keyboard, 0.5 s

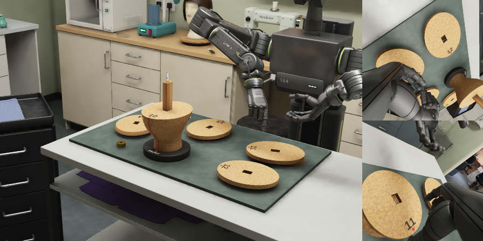R 276 613 1573, 0 100 -1, 15 -1 -99, 54, tips 13 -6 104, 13 85 105, 5 36 63, -8 34 56, -18 33 50. L 349 511 1462, -91 -3 41, 5 -100 3, 45, tips 13 -11 105, 17 -68 105, 3 -68 106, -11 -68 102, -23 -70 92. Base. Camera 1591, 1 36 93, 100 -2 0

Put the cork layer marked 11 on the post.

R> d16 f19 w1
